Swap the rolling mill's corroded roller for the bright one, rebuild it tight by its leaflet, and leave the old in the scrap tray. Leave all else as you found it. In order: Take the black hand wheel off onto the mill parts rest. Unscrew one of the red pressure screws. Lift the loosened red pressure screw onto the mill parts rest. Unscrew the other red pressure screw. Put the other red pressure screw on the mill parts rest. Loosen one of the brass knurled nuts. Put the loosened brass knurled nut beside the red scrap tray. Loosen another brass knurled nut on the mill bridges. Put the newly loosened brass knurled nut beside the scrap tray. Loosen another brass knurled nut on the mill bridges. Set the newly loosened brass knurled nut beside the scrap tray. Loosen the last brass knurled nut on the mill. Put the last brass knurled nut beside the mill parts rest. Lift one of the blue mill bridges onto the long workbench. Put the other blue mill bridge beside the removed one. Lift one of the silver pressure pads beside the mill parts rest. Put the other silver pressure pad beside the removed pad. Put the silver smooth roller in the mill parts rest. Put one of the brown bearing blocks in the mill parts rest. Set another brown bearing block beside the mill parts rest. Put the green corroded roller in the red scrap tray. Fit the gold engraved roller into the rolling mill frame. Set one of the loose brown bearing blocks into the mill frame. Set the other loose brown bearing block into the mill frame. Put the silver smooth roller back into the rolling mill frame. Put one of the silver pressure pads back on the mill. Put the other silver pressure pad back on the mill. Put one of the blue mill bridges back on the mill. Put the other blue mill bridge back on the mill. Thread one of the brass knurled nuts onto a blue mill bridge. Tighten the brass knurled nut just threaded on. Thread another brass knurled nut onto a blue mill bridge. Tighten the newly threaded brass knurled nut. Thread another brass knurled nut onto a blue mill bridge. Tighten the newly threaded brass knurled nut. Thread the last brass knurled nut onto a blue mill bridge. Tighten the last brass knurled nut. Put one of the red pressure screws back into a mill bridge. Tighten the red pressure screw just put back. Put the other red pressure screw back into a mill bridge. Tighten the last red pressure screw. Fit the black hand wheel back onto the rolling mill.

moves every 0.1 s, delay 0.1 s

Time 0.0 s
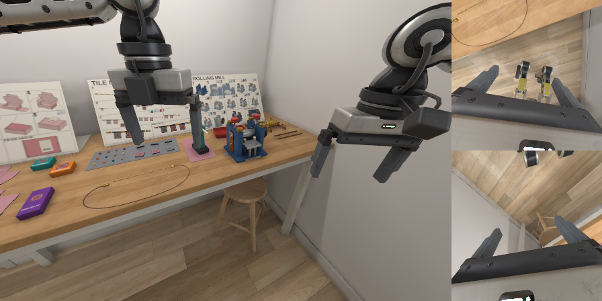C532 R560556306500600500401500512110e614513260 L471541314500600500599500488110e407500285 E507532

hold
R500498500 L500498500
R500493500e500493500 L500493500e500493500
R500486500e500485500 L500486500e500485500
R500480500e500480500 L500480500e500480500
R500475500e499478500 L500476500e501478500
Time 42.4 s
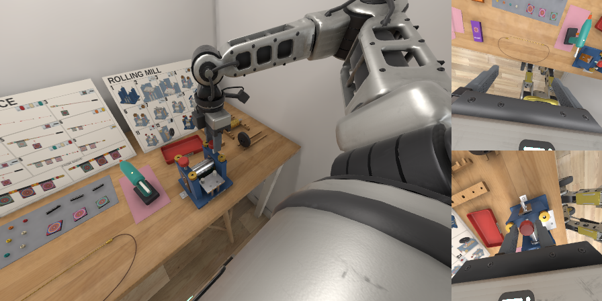C546 R491584329500600500551500414037e562515334 L412536252500600500576500565110e391499185 E460546

hold
hold
R500500500500476500464
R500499500500453500500
R500500500500445500500e499501500
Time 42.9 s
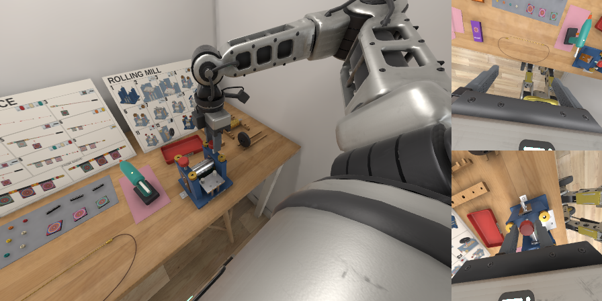C546 R491584329500600500569500427027e562516335 L412536252500600500576500565110e391499185 E460546

R500499500500445500500
R500499500500445500500
R500499500500444500500
R500499500500444500500e499500500
R500499500501445500500
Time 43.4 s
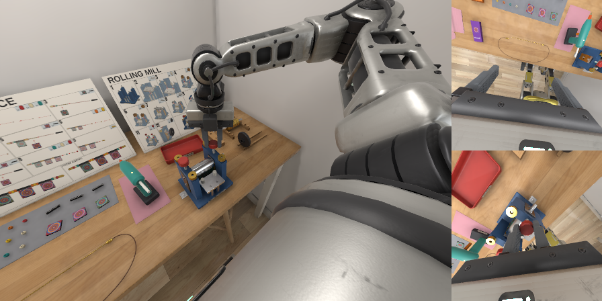C546 R491584329500600499597500523027e562517335 L412535252500600500576500565110e391499185 E460546

R500499500501445500500
R501499500500444500500
R501499500500444500500
R501499500501445500500e499500500
R501499500501445500500
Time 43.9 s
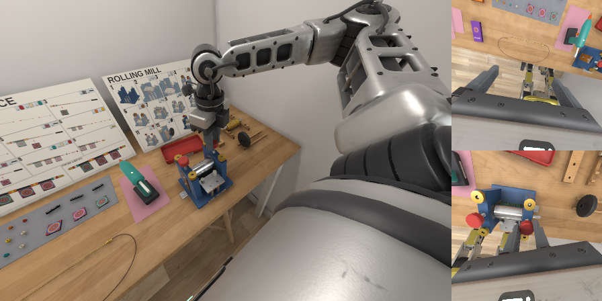C546 R491584329500600499539501592027e562519335 L412535252500600500576500565110e391499185 E460546

R501499500501444500500
R501498500501444500500
R501498500501445500500e500501500
R501498500501445500500
R500498501501444500500
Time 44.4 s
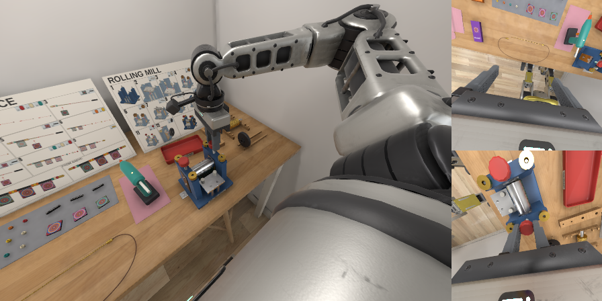C546 R491584329500600500440500580027e562520335 L412536252500600500576500565110e391499185 E460546

R500498501501444500500e500500500
R500498501501445500500
R500498501501445500500
R500498501501444500500e501501500
R500498501501444500500
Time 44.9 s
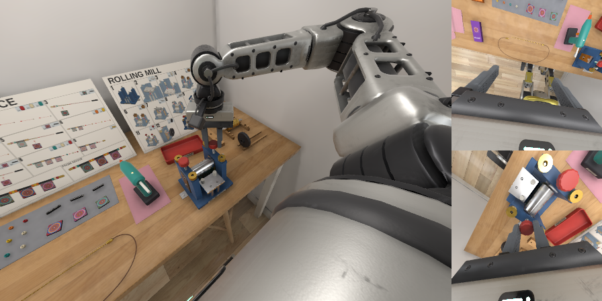C546 R491584329500600500401500489027e562522336 L412536252500600500576500565110e391499185 E460546

R500499500500445500500
R500500500500445500500e501501500
R500500500500448500500
R500499500500467500500
R500500500
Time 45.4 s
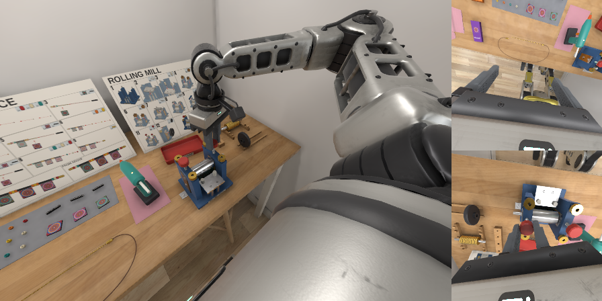C546 R491583329500600500458500409027e562522336 L412536252500600500576500565110e391499185 E460546

hold
R500500500500500500500
hold
hold
R500491500
R500483500
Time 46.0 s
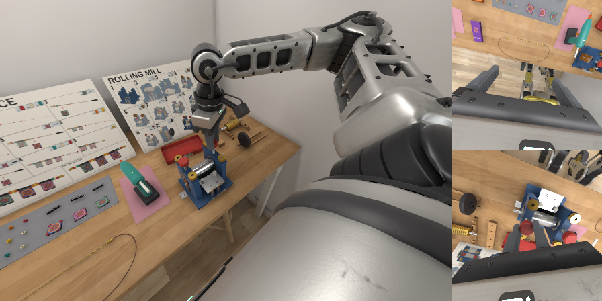C546 R491583329500600500467500405027e562522336 L412536252500600500576500565110e391499185 E460546

R500480500
R499481502500503500500
R496488516500520500500e496492499
R492496531500538500500e492495501
R490506540500547500500e489499503
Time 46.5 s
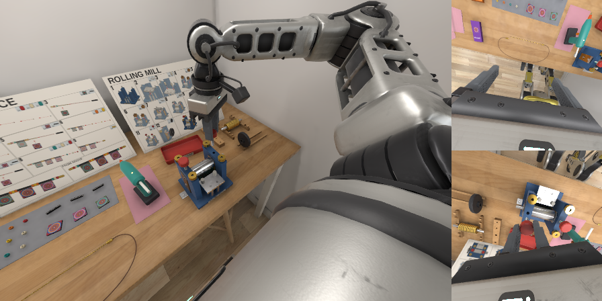C546 R490574332500600500456500410027e562519335 L412536252500600500576500565110e391499185 E460546

R490513543500550500500e487501504
R490516543501552500500
R490518543501552500500
R490519543501552500500
R490520543501552501500
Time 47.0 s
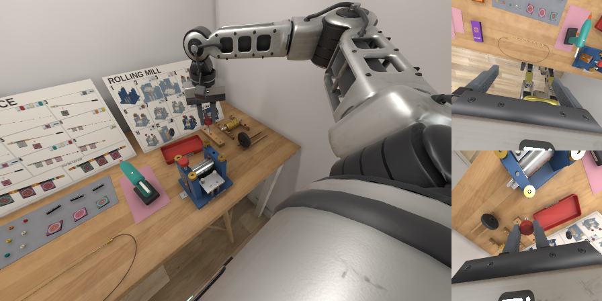C546 R484582357501600500400501493027e551521338 L412536252500600500576500565110e391499185 E460546

R490521542501551501500e474506504
R490523542500551500500
R489524542501552500500
R490526541501551500500
R491527536501548500500
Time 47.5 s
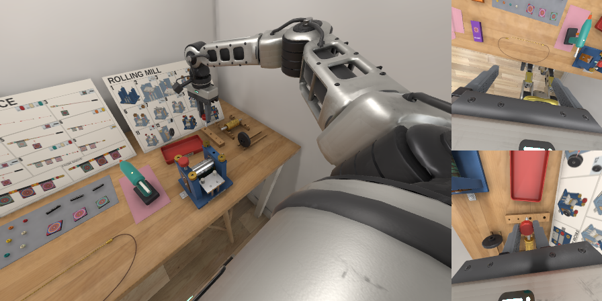C546 R479592378501600499431501572027e538525339 L412536252500600500576500565110e391499185 E460546

R493528529501541500500
R496520517501525500500
R498511506
hold
hold
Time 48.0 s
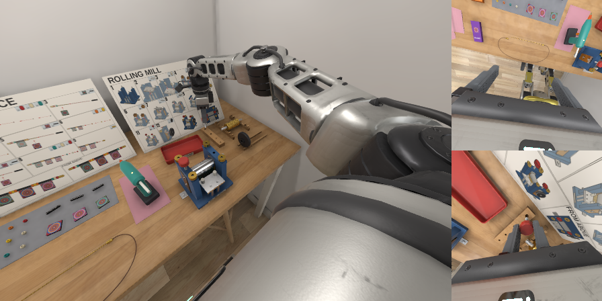C546 R476603390500600500483500599027e523535338 L412536252500600500576500565110e391499185 E460546

hold
R499502500500500501500
R498505501
R499509500500500501500
R499511500
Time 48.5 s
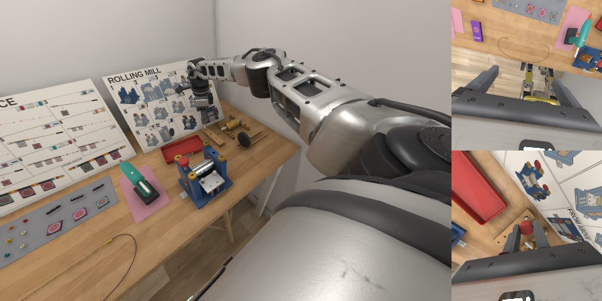C546 R475605390499600500483500599027e523536338 L412536252500600500576500565110e391499185 E460546

R501513500
R500512500
R500507500
hold
hold
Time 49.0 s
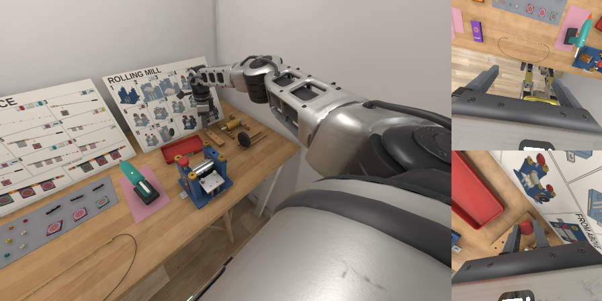C546 R475610390499600500483500599027e522539337 L412536252500600500576500565110e391499185 E460546

R500500500
R500500500500500500510
hold
hold
hold
R500498500
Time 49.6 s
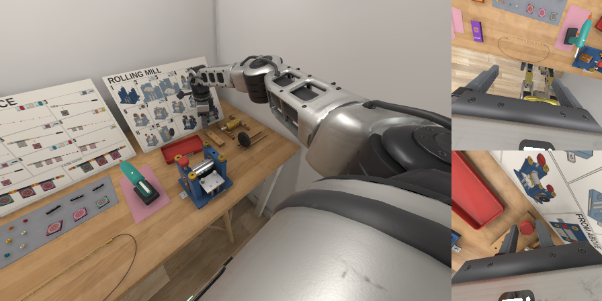C546 R475610390499600500483500599037e522539337 L412536252500600500576500565110e391499185 E460546

R500489500
R500478498500502500500
R499473487500514500500
R498474474500527500500
R499476463500536500500e528471503
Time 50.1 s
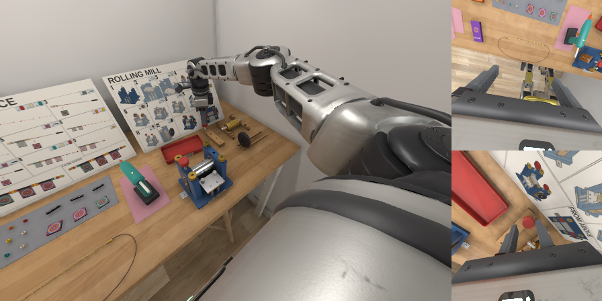C546 R475603388499600500492500600037e526533338 L412536252500600500576500565110e391499185 E460546

R498478457499540500500
R498480454499542500500
R498482453499543500500
R498483452499543500500
R497484452499542500500e508480495
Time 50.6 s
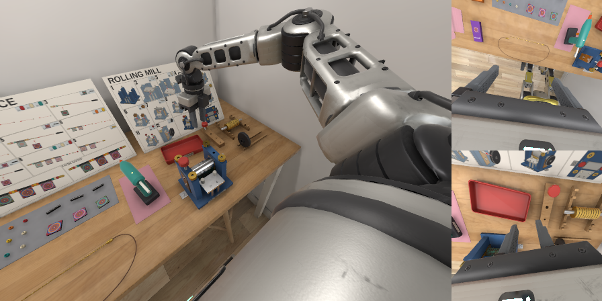C546 R474591365499600501561500579037e540520338 L412536252500600500576500565110e391499185 E460546

R497485452499543500500
R497485452499543500500
R498486452499543500500
R497487451499543500500
R497488451499544500500e492481493
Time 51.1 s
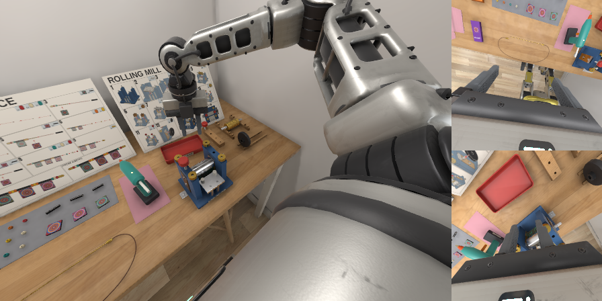C546 R473582339499600501599500512037e543510336 L412535252500600500576500565110e391499185 E460546

R497490451498543500500e490479492
R498496456498539500500e488482492
R498503463499534500500
R499509478499520500500
R499512493499507500500
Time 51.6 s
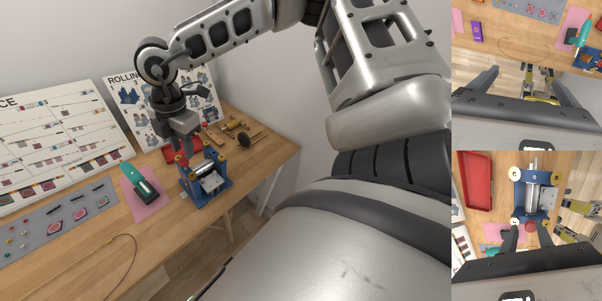C546 R472579315500600500581500441037e538501332 L412536252500600500576500565110e391499185 E460546

R500514500
R500513501500500500500
R500508500
hold
R500500500
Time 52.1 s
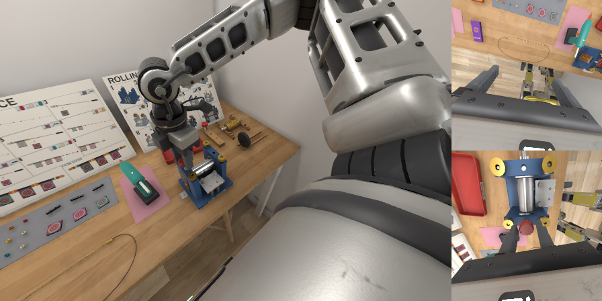C546 R471585313500600500577500436037e535502332 L412536252500600500576500565110e391499185 E460546

hold
R500500500500496500464
R500500500500477500500
R500500500500456500500
R500500500500446500500
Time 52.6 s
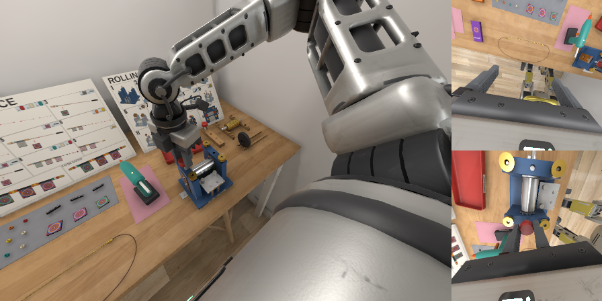C546 R471585313500600500590500456027e536503333 L412536252500600500576500565110e391499185 E460546

R500500500500444500500e501507503
R500500500500444500500
R500500500500445500500
R500500500500445500500
R500500500500444500500e501506502
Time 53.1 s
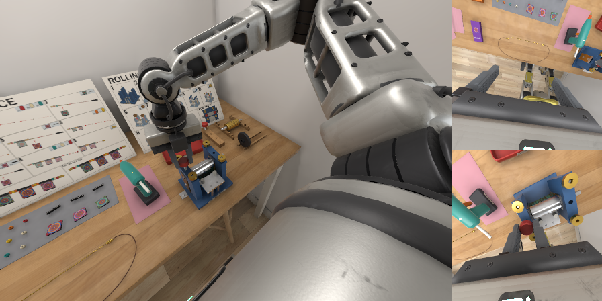C546 R471585313500600500584500555027e537508335 L412536252500600500576500565110e391499185 E460546

R500500500500444500500
R500500500501445500500
R500500500500445500500
R500500500500444500500e500504501
R500500500500444500500
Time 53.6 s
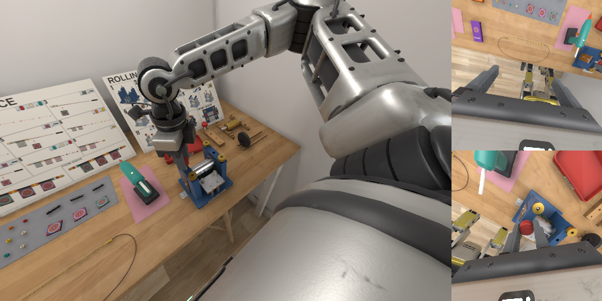C546 R471585313500600500494500600027e537512336 L412536252500600500576500565110e391499185 E460546

R500500500500445500500
R500500500500445500500
R500500500500444500500e500504501
R500500500500444500500
R500500500500445500500
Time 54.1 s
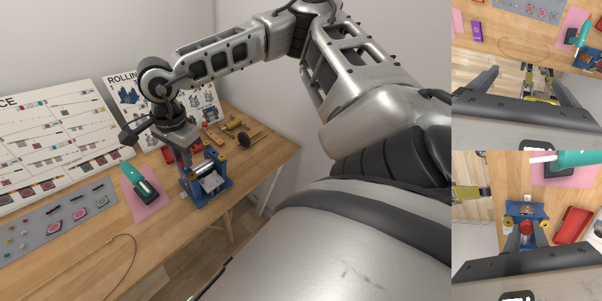C546 R471585313500600500411500545027e538515337 L412535252500600500576500565110e391499185 E460546

R500500500500445500500e500504501
R500500500500444500500
R500500500500444500500
R500500500500445500500e501504501
R500500500500445500500
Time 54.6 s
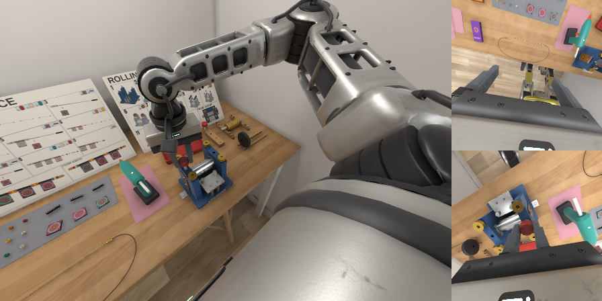C546 R471585313500600500416500446027e538518338 L412535252500600500576500565110e391499185 E460546

R500500500500444500500
R500500500500444500500e501503501
R500500500500448500500
R500500500500468500500
R500500500500489500500
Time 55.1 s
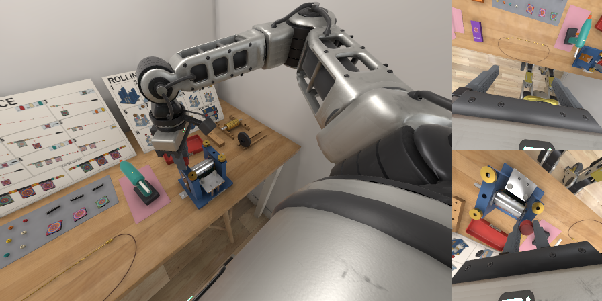C546 R471585313500600500498500400027e538520338 L412535252500600500576500565110e391499185 E460546

hold
hold
R500500500500523500510
R500500500500546500500e500495499
R500500500500555500500
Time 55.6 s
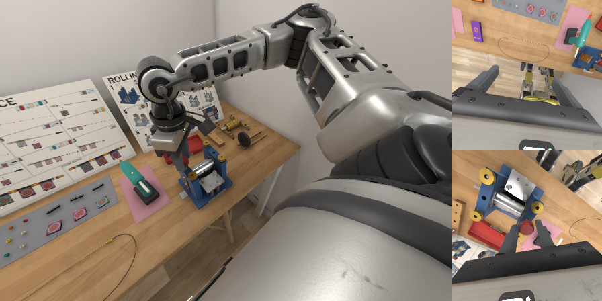C546 R471585313500600500479500402037e538520338 L412536252500600500576500565110e391499185 E460546

R500500500500555500500
R500500500500556500500e500495499
R500500500500556501500
R500499500500555501500
R500500500500555500500e500494499
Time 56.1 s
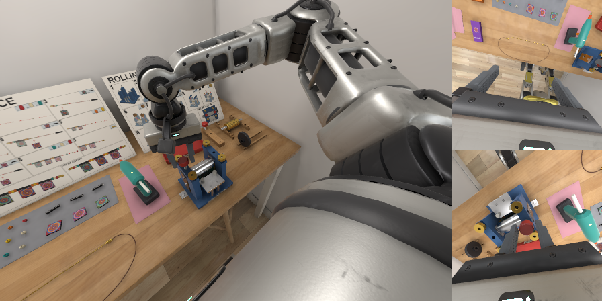C546 R471585313500600500405500469037e538517338 L412535252500600500576500565110e391499185 E460546

R500500500500556500500
R500500500500556500500
R500500500499555500500e499493498
R500500500500555500500
R500500500500555500500
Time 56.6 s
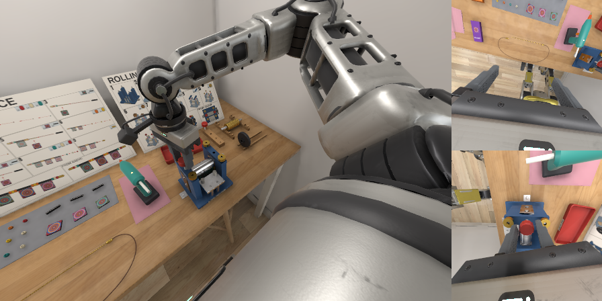C546 R471585313500600500425500566037e538514337 L412535252500600500576500565110e391499185 E460546

R500500499500555501500
R500500500500556500500e500493498
R500500500500556500500
R500500500500555500500
R500500500500555500500e499493498
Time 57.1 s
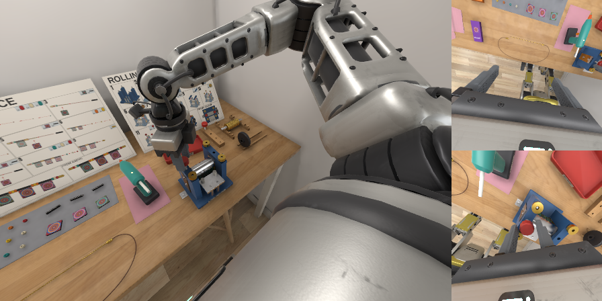C546 R471585313500600500520500598037e537511336 L412535252500600500576500565110e391499185 E460546

R500500500500556500500
R500500500500556500500
R500500500500555500500e498491496
R500500500500555500500
R500500500500555500500
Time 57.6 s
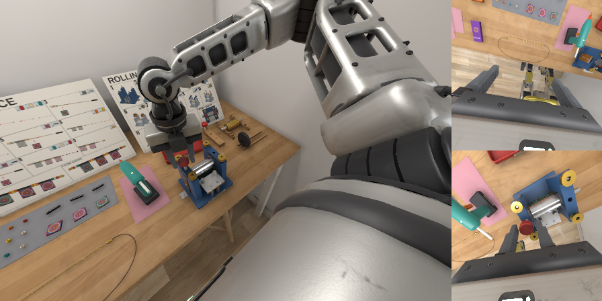C546 R471585313500600500595500532037e536507335 L412535252500600500576500565110e391499185 E460546

R500500500500555500500
R500500500500556500500e498490496
R500500500500552500500
R500500500500532500500
R500500500500511500500
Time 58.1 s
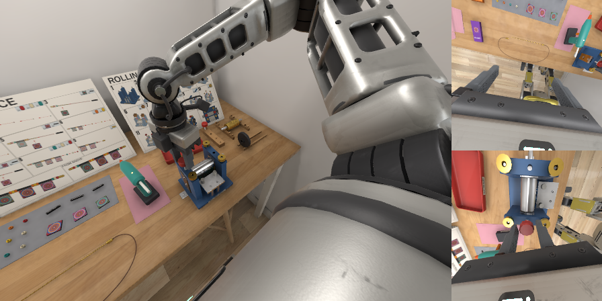C546 R471585313500600500579500439037e535503333 L412536252500600500576500565110e391499185 E460546

hold
R500500500500500500500
hold
R500500500500496500464
R500500500500477500500
R500500500500456500500
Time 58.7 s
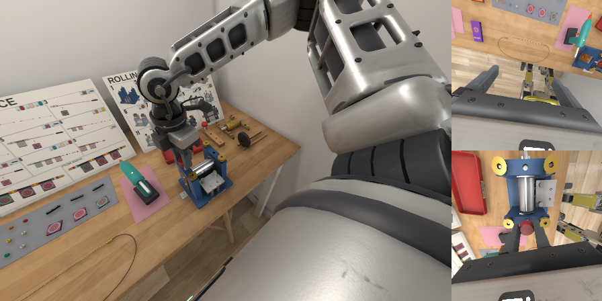C546 R471585313500600500581500441027e535503333 L412536252500600500576500565110e391499185 E460546

R500500500500446500500e502507503
R500500500500445500500
R500500500500445500500
R500500500500444500500
R500500500500444500500e501506502
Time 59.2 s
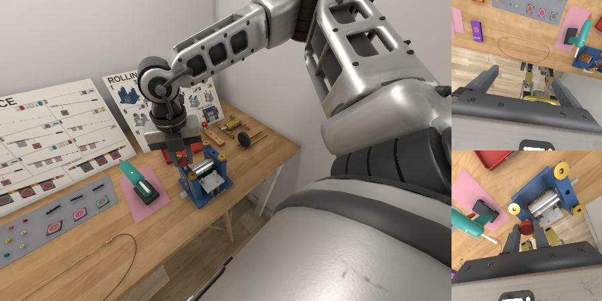C546 R471585313500600500593500536027e537507334 L412535252500600500576500565110e391499185 E460546

R500500500500445500500
R500500500500445500500
R500500500500444500500
R500500500500444500500e501504502
R500500500501445500500
